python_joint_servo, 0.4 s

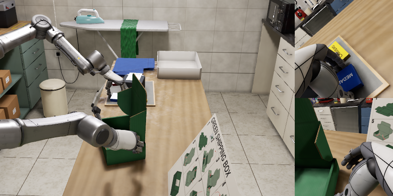R joints 81 84 -89 109 101 -24 56, 678 -298 127, -5 67 -74, 99 -5 -11, 69, tips 12 8 134, 25 93 135, 6 93 135, -11 94 132. L joints 88 69 -109 101 62 -27 53, 724 308 25, 0 0 -100, -95 33 0, 50, tips 13 -17 134, 25 -83 135, 6 -83 135, -11 -83 132. Torso joints 664. Base. Camera 562 -1269 792, 19 88 -44, 98 -20 1
right.servo_j([1.407, 1.464, -1.557, 1.898, 1.769, -0.412, 0.972])
right.gripper.move(0.069)
right.move_thumb(0.012, 0.008, 0.134)
right.move_index(0.025, 0.093, 0.135)
right.move_middle(0.006, 0.093, 0.135)
right.move_ring(-0.011, 0.094, 0.132)
left.servo_j([1.531, 1.208, -1.904, 1.769, 1.081, -0.473, 0.926])
left.gripper.move(0.050)
left.move_thumb(0.013, -0.017, 0.134)
left.move_index(0.025, -0.083, 0.135)
left.move_middle(0.006, -0.083, 0.135)
left.move_ring(-0.011, -0.083, 0.132)
torso.move(0.664)
base.move(0.000, 0.000, 0.000)

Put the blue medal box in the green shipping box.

right.servo_j([1.408, 1.466, -1.557, 1.900, 1.769, -0.412, 0.973])
right.move_ring(-0.011, 0.093, 0.132)
left.servo_j([1.630, 1.245, -1.905, 1.804, 1.226, -0.527, 0.831])
left.gripper.move(0.035)
left.move_thumb(0.013, -0.030, 0.132)
left.move_index(0.025, -0.076, 0.134)
left.move_middle(0.006, -0.078, 0.134)
left.move_ring(-0.011, -0.082, 0.131)
